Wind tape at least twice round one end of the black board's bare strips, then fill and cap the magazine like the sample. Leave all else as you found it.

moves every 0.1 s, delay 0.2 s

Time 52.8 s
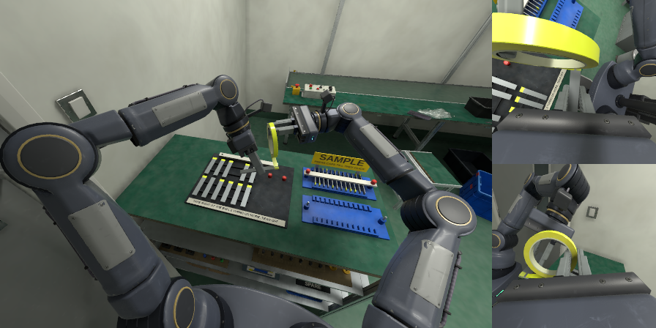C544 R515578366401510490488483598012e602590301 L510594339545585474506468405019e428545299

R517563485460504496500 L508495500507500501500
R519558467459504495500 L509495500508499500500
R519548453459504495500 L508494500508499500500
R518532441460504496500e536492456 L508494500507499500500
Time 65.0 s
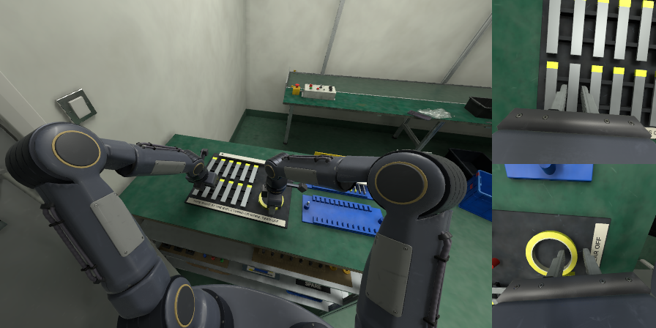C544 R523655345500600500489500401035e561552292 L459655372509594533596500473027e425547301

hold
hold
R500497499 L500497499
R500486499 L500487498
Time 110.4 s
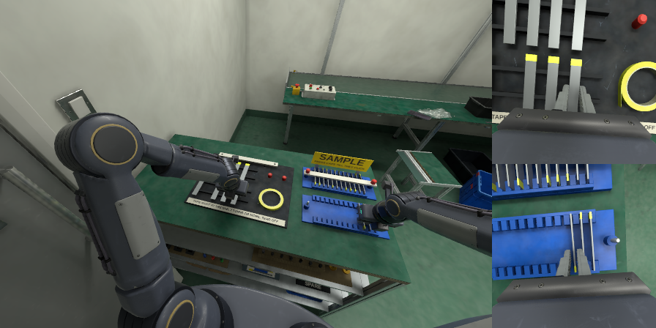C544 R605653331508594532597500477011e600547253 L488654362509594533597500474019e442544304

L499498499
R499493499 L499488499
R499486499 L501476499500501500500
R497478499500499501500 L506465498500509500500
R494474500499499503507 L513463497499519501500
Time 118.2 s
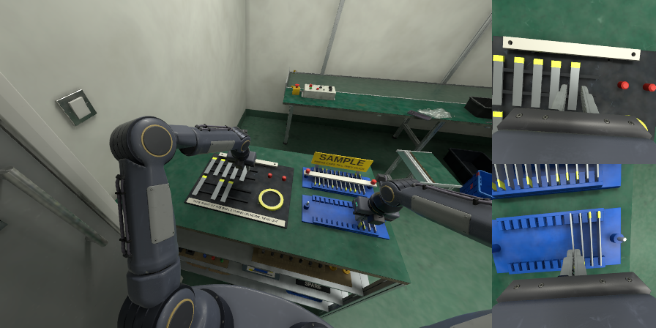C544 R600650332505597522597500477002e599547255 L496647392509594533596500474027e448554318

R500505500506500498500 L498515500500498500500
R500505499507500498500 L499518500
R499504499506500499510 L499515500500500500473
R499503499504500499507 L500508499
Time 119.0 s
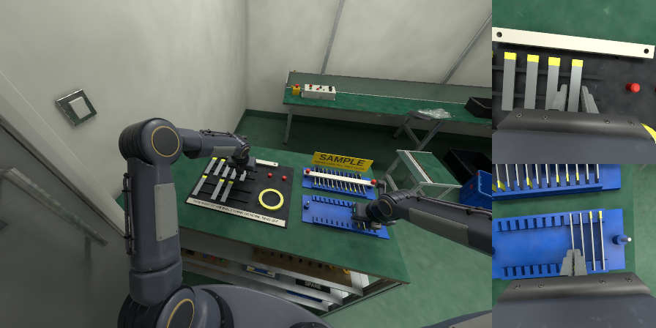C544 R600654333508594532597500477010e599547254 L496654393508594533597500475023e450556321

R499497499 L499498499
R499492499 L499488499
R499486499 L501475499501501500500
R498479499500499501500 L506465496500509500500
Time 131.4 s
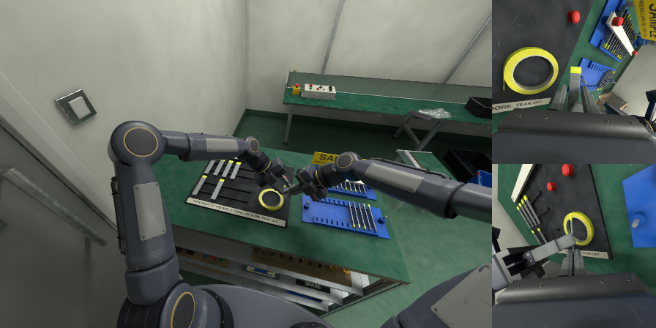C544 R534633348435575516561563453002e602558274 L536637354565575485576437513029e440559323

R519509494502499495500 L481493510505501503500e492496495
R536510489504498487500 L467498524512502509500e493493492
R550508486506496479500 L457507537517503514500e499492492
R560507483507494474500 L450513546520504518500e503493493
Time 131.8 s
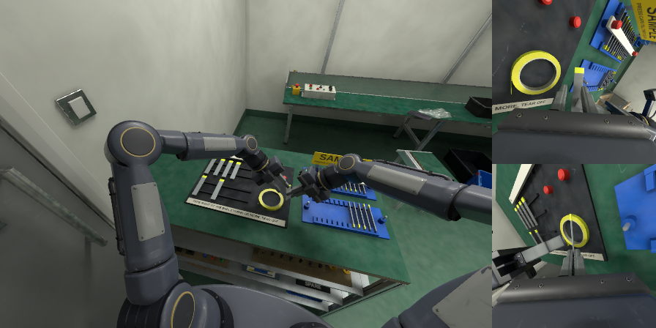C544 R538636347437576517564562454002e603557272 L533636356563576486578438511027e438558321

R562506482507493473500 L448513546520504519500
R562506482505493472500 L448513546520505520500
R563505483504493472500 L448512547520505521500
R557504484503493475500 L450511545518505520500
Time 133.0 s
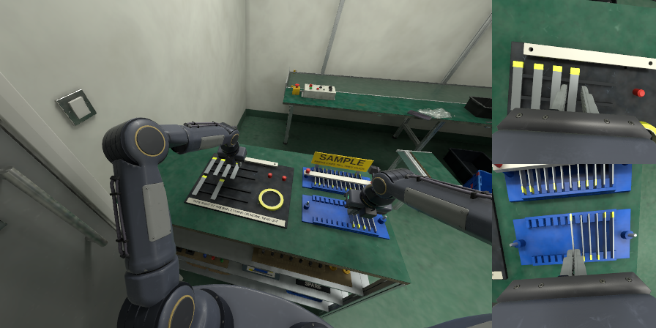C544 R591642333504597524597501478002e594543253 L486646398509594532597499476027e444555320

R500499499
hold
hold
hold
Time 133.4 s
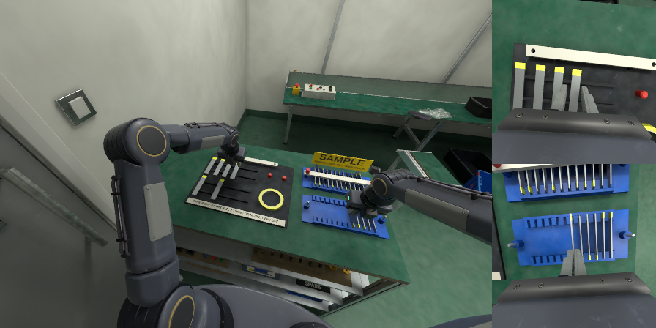C544 R592642333505597524597500478002e593543252 L486646399508594533597500476027e444556320

R499504499e505503503
R499509499
R500514499499500500500
R500515501
R500514502499500500500 L500499499
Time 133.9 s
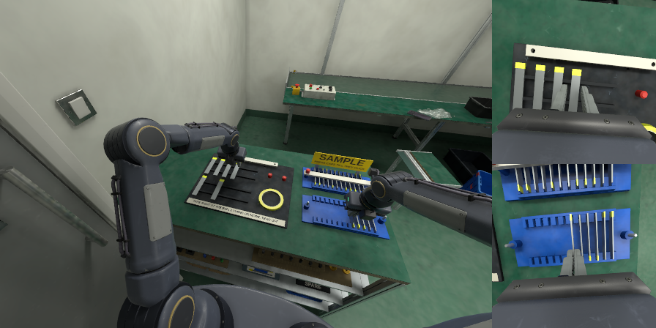C544 R591644333505597524597500477002e595544253 L486646399508594533597500476027e444556320

R500512502499500500500
R501509502
R500506502 L500500499
R500504501503500499500 L501507498500501500500
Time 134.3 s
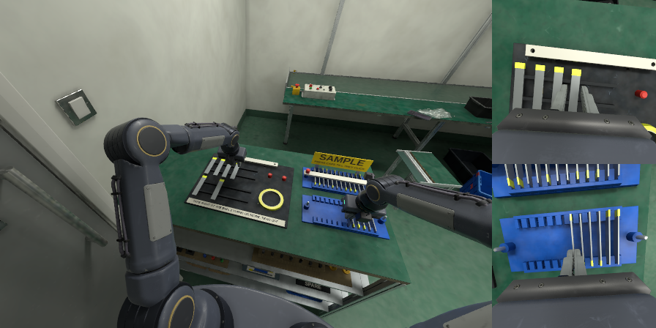C544 R592650334505597522597500477002e597546258 L486647399508594533597500476027e444556320

R500505499506500498500 L502514498500502500500
R500505498507500498500 L501517498
R499504498507500499510 L501516499500501500473
R499502498504500500507 L500509499
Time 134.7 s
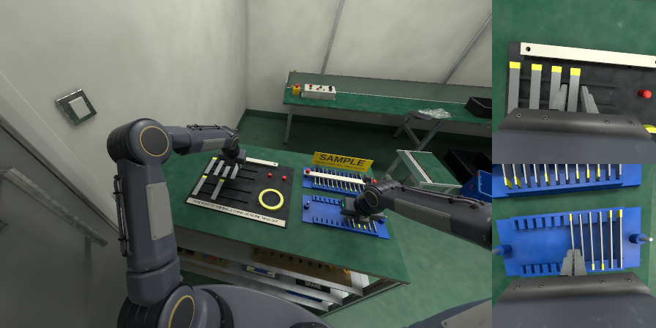C544 R592653335507596527597500477002e597547259 L487650398509594533597500474027e445556321

hold
hold
hold
hold
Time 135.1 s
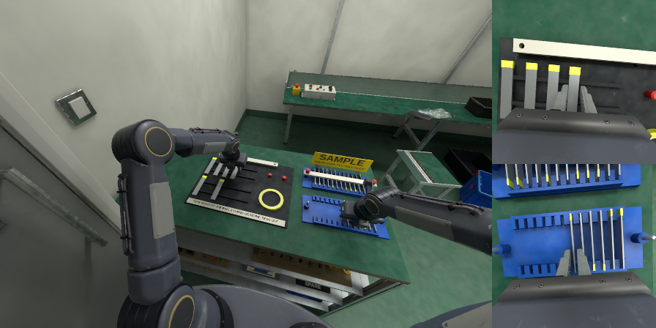C544 R592654334507595532597500477012e596546257 L487654398509594533596500473019e445558322

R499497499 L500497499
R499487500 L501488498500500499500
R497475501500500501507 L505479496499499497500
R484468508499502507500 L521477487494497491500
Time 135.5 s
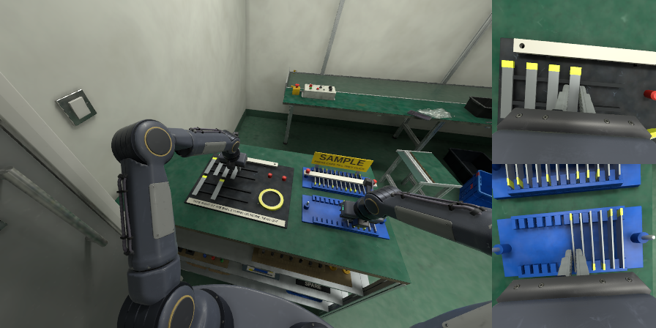C544 R592654334507595532597500477008e596546257 L487654398509594533596500473019e445558322

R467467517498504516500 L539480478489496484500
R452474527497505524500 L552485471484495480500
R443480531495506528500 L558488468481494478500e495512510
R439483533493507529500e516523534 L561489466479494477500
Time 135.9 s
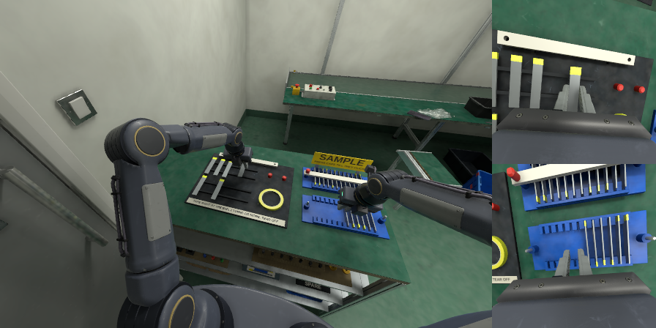C544 R583641339494595530595514474015e595544254 L498645392522595524596483479019e444556321

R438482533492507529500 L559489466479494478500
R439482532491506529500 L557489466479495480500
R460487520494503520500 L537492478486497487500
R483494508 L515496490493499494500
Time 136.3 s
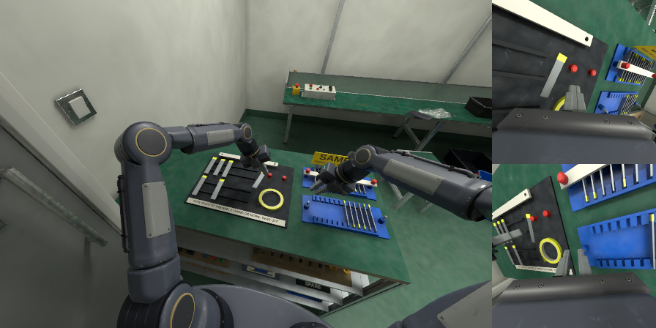C544 R558633353458588522579547461015e600552267 L523640379550587500587450497000e443561325

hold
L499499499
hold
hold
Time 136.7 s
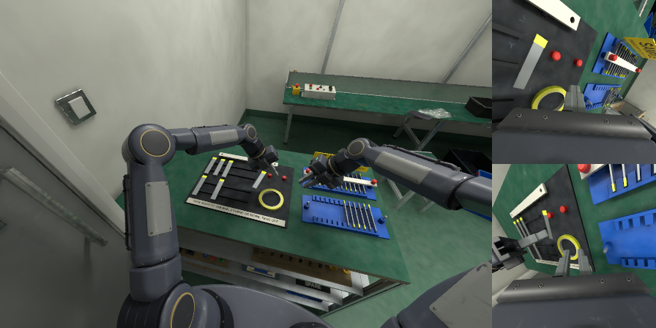C544 R550631357448583520572555458015e602557274 L529639375557582492582443503000e443564327

R499499499 L493500503505505508527
R499499499 L486502508509511518500
L479502514513519529500
L473504518514525536500
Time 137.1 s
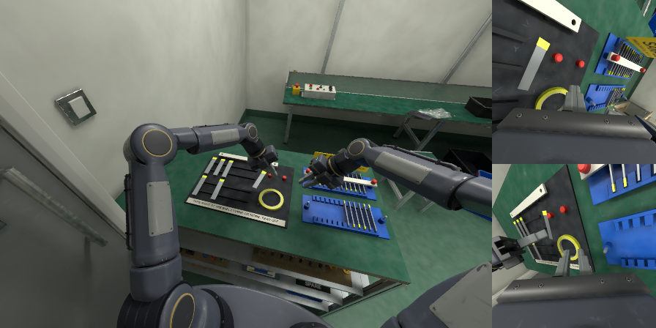C544 R550631357448583520572555458015e602557273 L528639376551586493586449497000e445564327

L472505519512526537500
L474507516509523534500
L483512510505515523500
L492517504502507510500
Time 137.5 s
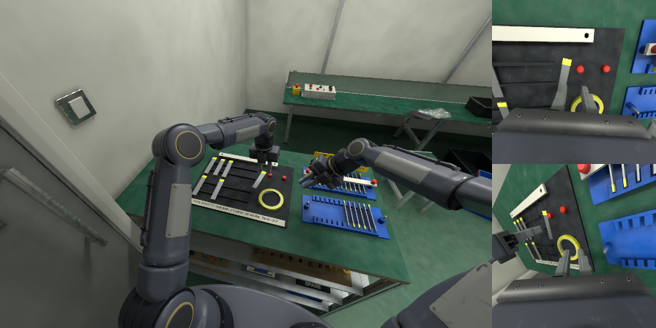C544 R550631357448583520572555458015e601557273 L517641383504600500592496462027e461563327

L496516501501502503500
L498509499
L500504499
L500502499500500500500
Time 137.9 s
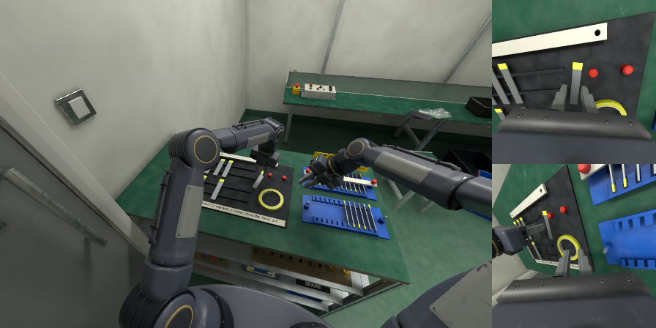C544 R550631357448583520572555458015e601557273 L514647385489599504588511453027e468566328

hold
hold
hold
L500507500498500494500
L500514501496500490500
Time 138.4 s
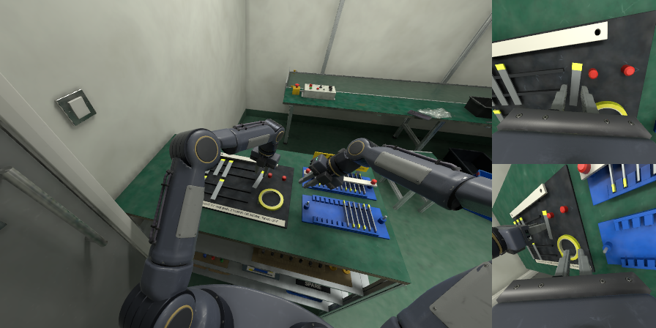C544 R550631357448583520572555458015e601557273 L514648385489599504587511453027e469567329

L499518501497500491500
L500517499499500495473
L500510498
hold
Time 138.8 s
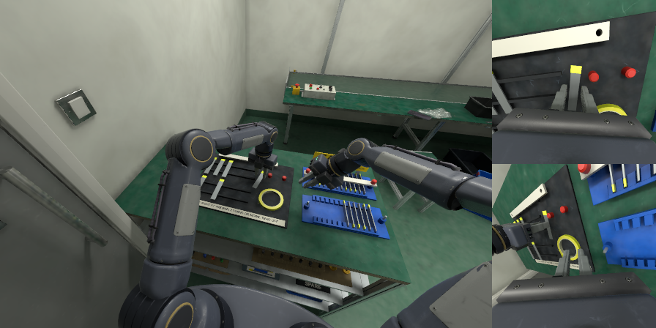C544 R551631357448583520572555458015e602557273 L514653386499600500588501453027e465569331

hold
hold
hold
R500499499 L500497499
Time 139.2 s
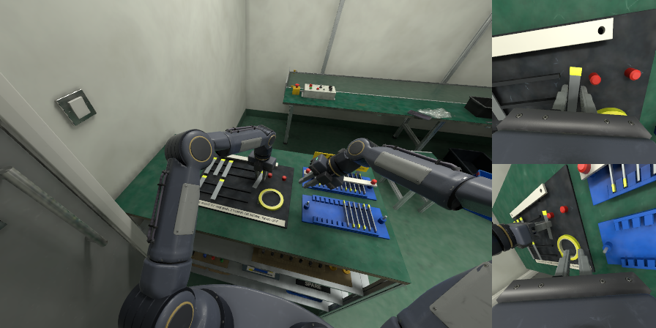C544 R550631357448583520572555458015e601557273 L514656386500600500588500453023e464569331

R502499499501497502500 L501488499500499499500
R504498498503494504500 L505479497499497497500
R507497497505491507500 L520474487496491489500
R508497497507489508500 L536475477492484479500
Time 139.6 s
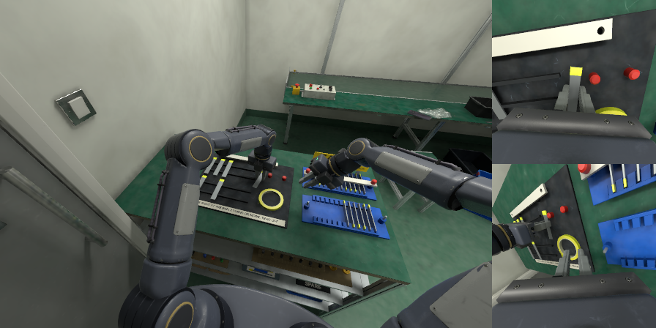C544 R551631357447583519572556460015e602557273 L515654386501600500588500453019e464569331

R508497498507490507500 L549477469488478472500e477496499
R506497498505492505500 L554479466484476468500
R503498498503495504500 L553480467482477469500
R501498499502496503500 L546482472482481473500
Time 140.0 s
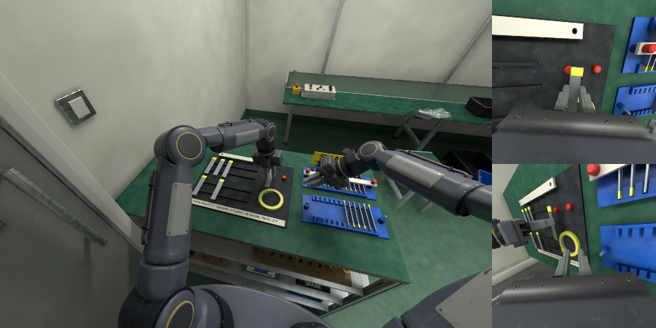C544 R554630356437575518571566475015e608563272 L528645378526596493592473473019e458565329

R501499499502497502500 L535486478485486480500
R501499499 L523491485490491487500
R500499498501499500500 L513494491494495492500
R500499499 L507497495497498496500
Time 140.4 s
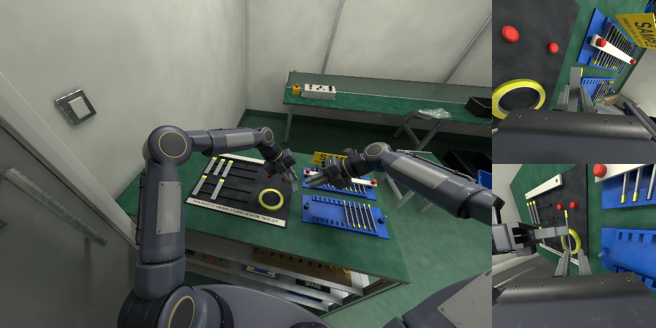C544 R555630356432571517569570482015e611566272 L547638367562577485579439508019e451567330

R500499499 L502498497498499498500
R500499499500500501500 L501498498
hold
L500499499500500499500
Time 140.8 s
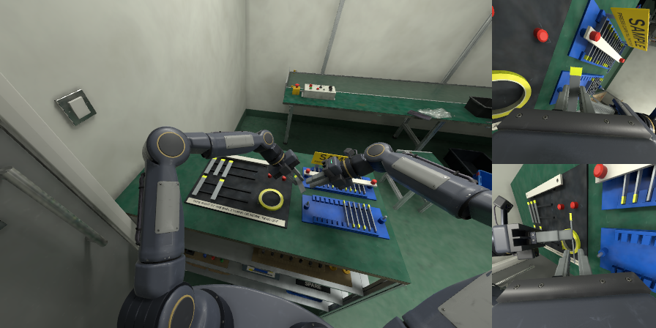C544 R556630356432571517569570483015e611566272 L551636364568571483573434515019e450568331

hold
hold
hold
R494504500
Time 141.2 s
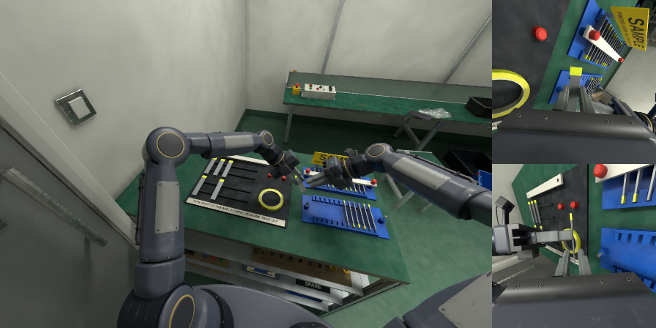C544 R556629356431571517569571483015e611566272 L551636364569570483572433516019e450569331

R490509501500501499500
R487511502499501499500
R488510502499501499485
R492506501
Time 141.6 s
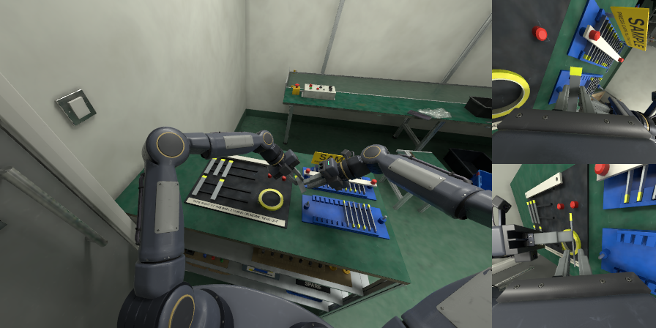C544 R553632356432571517569570482015e611566273 L551636364569570483573433516019e450569331

R497501499500500500500
hold
hold
hold
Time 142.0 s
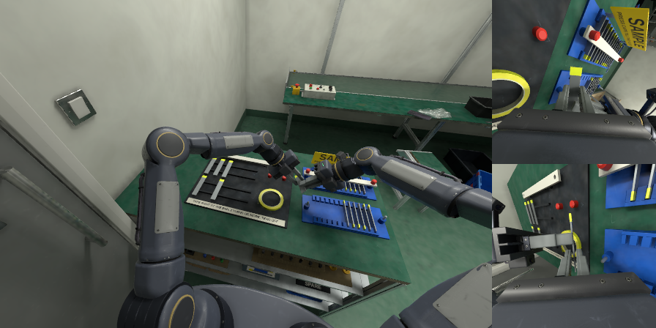C544 R551634357432571517569570481009e610567275 L551636364569570483572433516019e450569331

L499500499500500500510
L499500499500500500508
hold
hold
R501500498 L498498500501500501500
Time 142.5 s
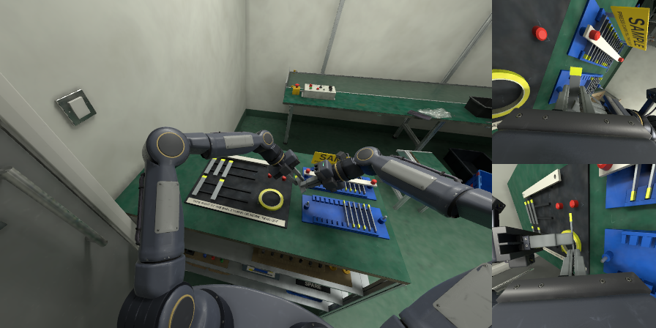C544 R551634357432571516569570482002e610567275 L551636364569570483572433516024e450569332

R510505494501501496500 L488495501502500502500
R522510487501501489500 L476492502505500503500
R537511476502502477500 L456498501510501507500
R551511465503503465500 L441506501515503512500
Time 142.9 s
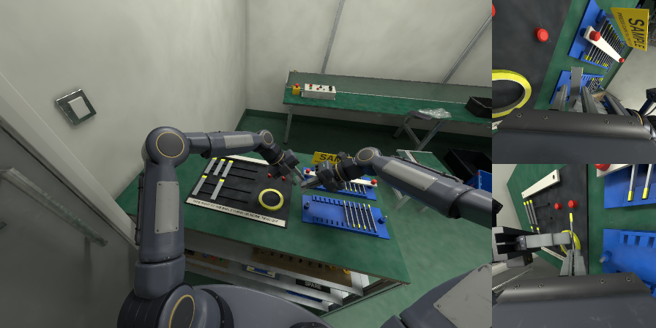C544 R552635356433573517570569481002e610566274 L549636364568572483573434515027e449568330

R556508461503504461500 L432511501517503515500
R555506462502503462500e470465467 L430511501518504516500
R544504471501502470500 L430511502517504516500
R532502479501502478500 L428511503517505517500
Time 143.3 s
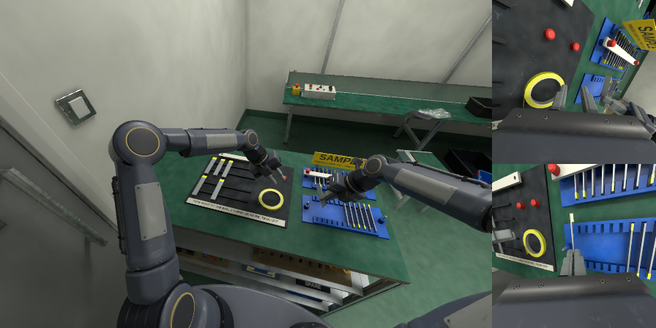C544 R572640344470593522592535480002e602551261 L528637365556583496583444501027e440557321

R518501488500501487500 L430511502516505518500
R510501492500501492500 L429511502515505519500e488484471
R504500496 L431509501514504519500e490487474
R501499498500500498500 L437508501512504518500
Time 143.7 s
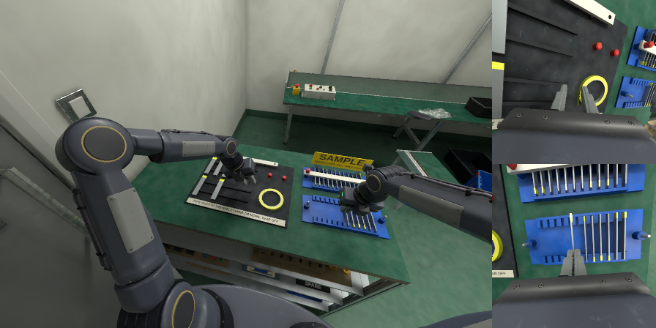C544 R586641335502597524597504478002e595544254 L499642367536592515593466484027e433548307

L451506500509503514500
L466504500506503510500
R500500499 L481502500504501506500
L490501500502501504500
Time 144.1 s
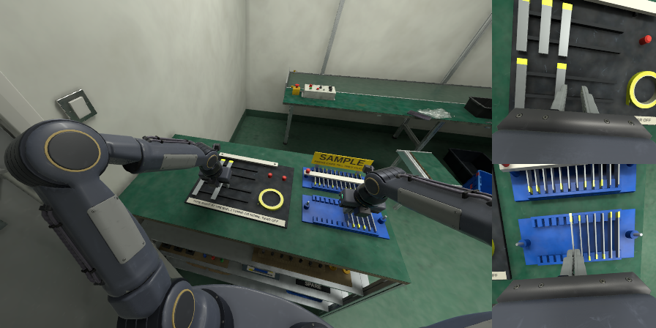C544 R587641334506597524597500478002e594544254 L475646367516595528597491476027e429544298

L495500499
hold
L498499499
hold
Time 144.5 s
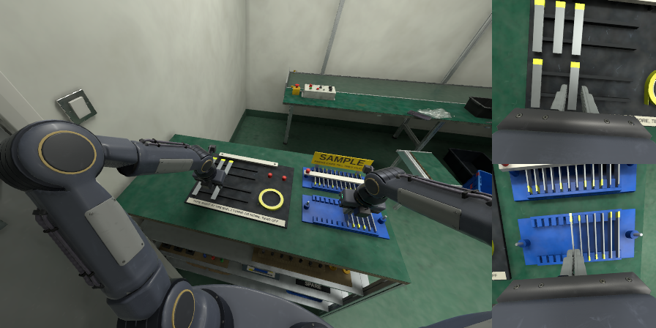C544 R587642334506597524597500478002e594544254 L468647367509594533596500473027e429543296

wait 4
R500499499
hold
hold
R500504499
R500510499
R500514500
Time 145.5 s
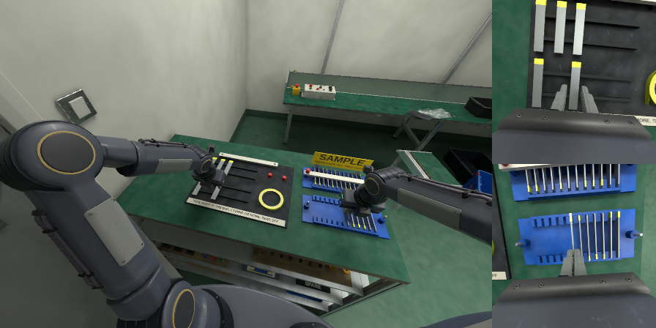C544 R587642334506597524597500478002e594544254 L467646367509594532596500473027e429543296

R501514501499500501500
R501514502
R501513502499500500500
R500509502
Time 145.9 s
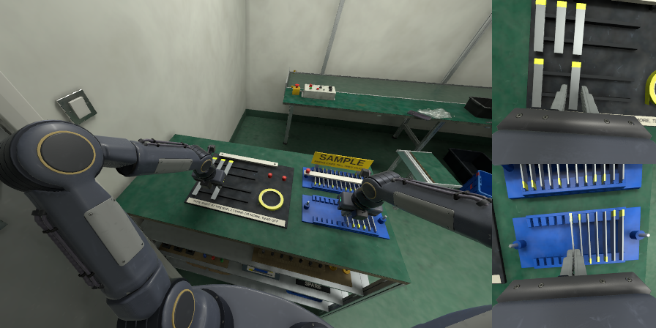C544 R587646334506597524597500478002e595545257 L467646367509594532596500473027e429543296

R500505502 L500501499
R500504501503500499500 L501507499501500500500
R500505499506500499500 L502514499
R500505499507500499500 L502517500
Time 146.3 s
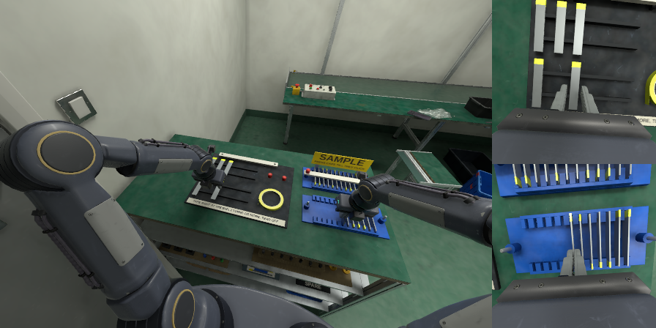C544 R588651336505597522597500478002e597547261 L467647367509594532596500473027e429543296

R500505498506500499510 L501515500500500500473
R500503498504500499507 L500509499
hold
hold
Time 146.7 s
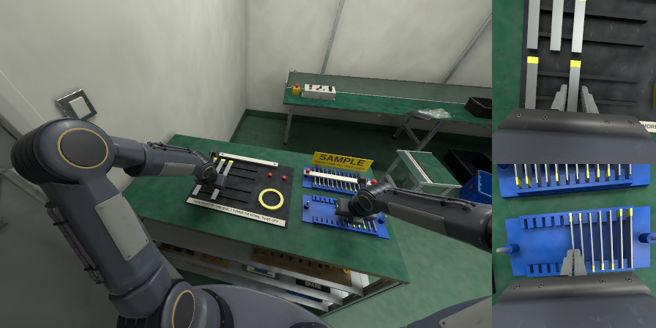C544 R588653336506595530597500478002e596546259 L468652368509594533596500473027e431544300

hold
hold
R499498499 L500497499
R499492499 L500487499
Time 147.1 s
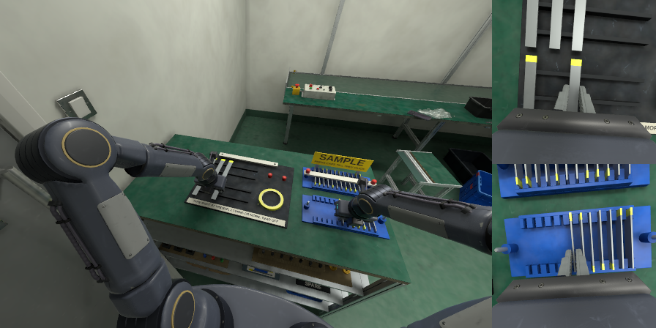C544 R588654335507595532597500478008e595546259 L468654367509594533596500473019e431545301

R499486500 L501475499500501500500
R498478500 L506466498500508500500
R494474501500499502507 L513464497499519501500
R482475503500496507500 L524474495500533501500
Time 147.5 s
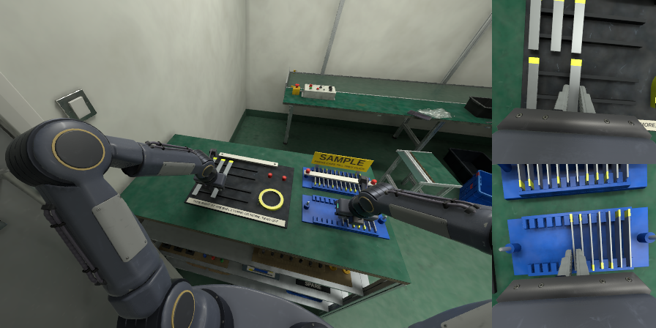C544 R588651335507595532597500478008e595545258 L468649367509594533596500473019e430543298

R470481507499493513500 L532487493500543501500
R460487509499491516500 L536497492502548500500
R455489511500490518500e515512509 L538498493505551498500
R453490511500489519500 L538499492508551496500
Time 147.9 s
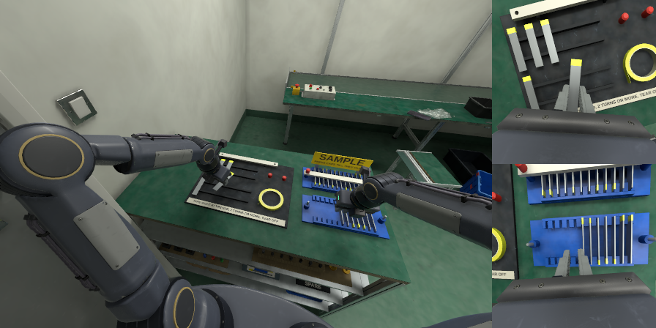C544 R583643337500595532598506481015e594544254 L475639366518594528582501443019e427543295

R454490510500489520500 L537498491509550495500e484522524
R454490510500490519500 L536498492511549493500
R455490510501490519500 L536498492513548491500
R455490510501490519500 L537497492516547489500
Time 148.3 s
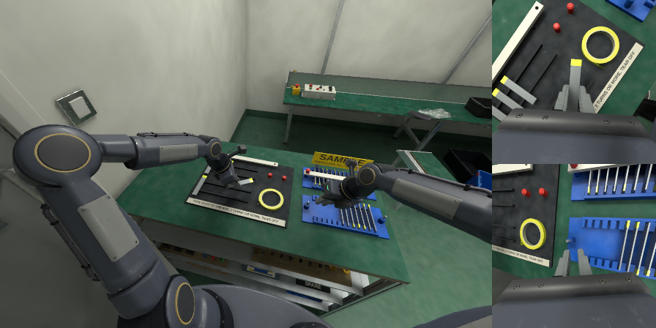C544 R562638342468590528594535497015e601549258 L493638363539591513517507402019e422550303

R458490509501491518500 L536497491518546488500
R463490507501492516500 L536497492520545487500
R472492506501494512500 L535497492521542486500
R480494504501496509500 L534497492522540484500
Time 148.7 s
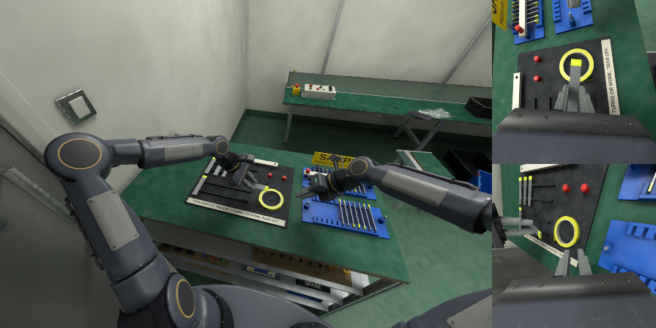C544 R544634346442578522581558509015e607558266 L508637360556583499455530416019e416563315

R485496502501497507500 L531497492521536484500
R491498501501498504500 L523497494516526487500
R494498500500499502500 L516497496511517491500
R496498500500499502500 L509498497507510495500
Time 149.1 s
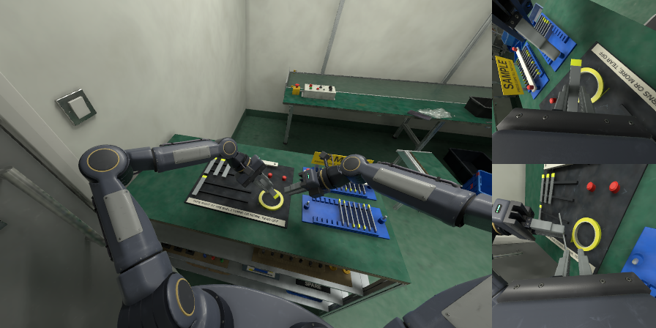C544 R535631348431570519572568515015e610564272 L520637357567573489430558458019e414580326

R497499499 L505499498504505497500
R499499499 L502499498502502498500
R499499499 L501500498501501499500
hold
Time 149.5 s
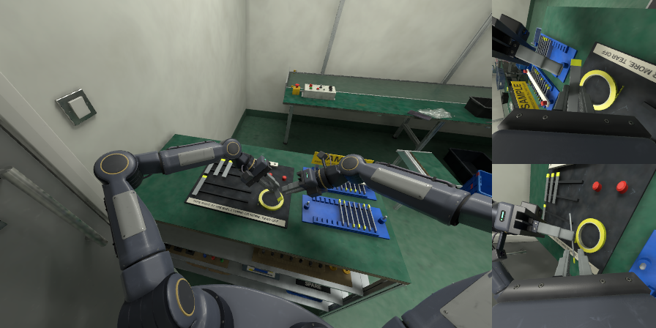C544 R533631349428567518569570517015e611566273 L526636356572567483431570483019e415587330

L500499499
hold
hold
hold
R495504500
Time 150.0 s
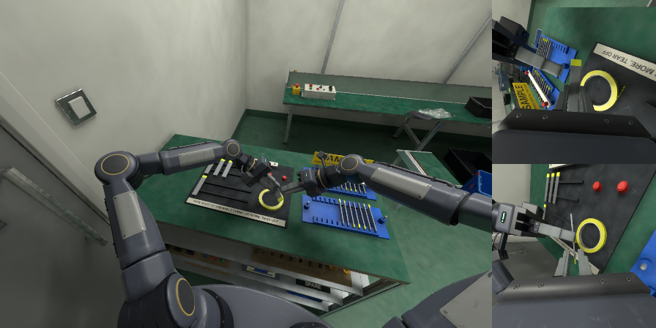C544 R532631349428567518569570517015e611566273 L527636356573567483431571485019e415587330

R490509501
R487512502
R488510501500500500485
R493506500
hold
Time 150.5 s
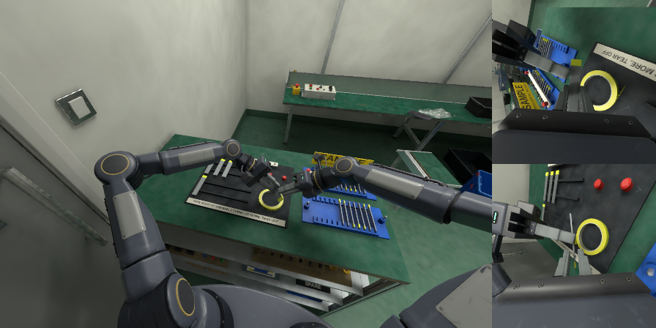C544 R529634349428567518569570517015e610567276 L527636356573567483431571485019e415587330

hold
R500500499
hold
L500499499500500500510
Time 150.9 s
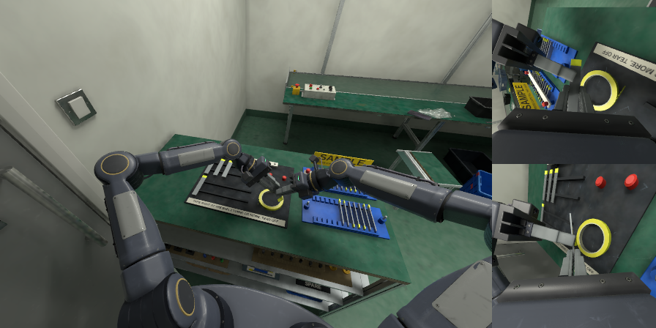C544 R527636350428567518569570516002e609568278 L527636356573567483431571485019e415587330

L500499499500500500508
hold
hold
hold
hold
